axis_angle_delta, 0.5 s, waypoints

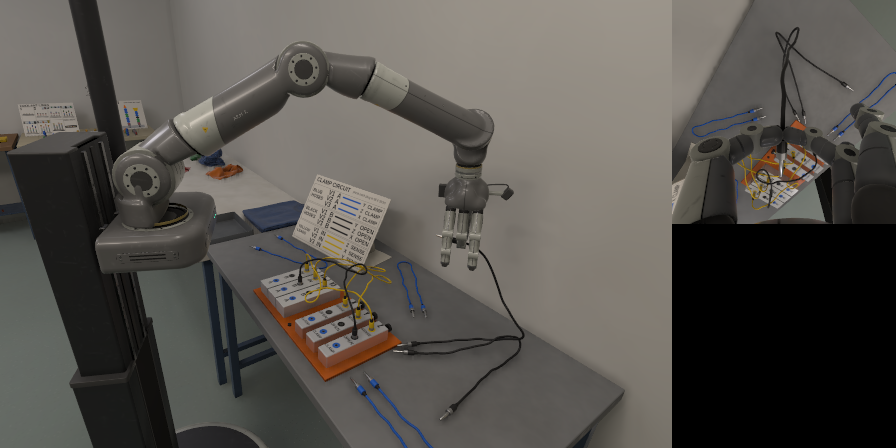R 785 -50 1190, 8 -2 -100, -52 -85 -3, 0, tips 0 -14 158, 30 95 176, 0 9 161, -30 95 176. Base. Camera 311 -843 1619, 17 90 -41, 99 -17 3

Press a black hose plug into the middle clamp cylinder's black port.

position: 0.6 -1.4 11.4; rotation: -0.25 -0.77 0.59 7.5; gripper: 0.0; thumb: 0.0 1.6 -1.1; index: 0.0 0.0 0.0; middle: 0.0 -2.6 -1.9; ring: 0.0 0.0 0.0
base: 0.0 0.0 0.0
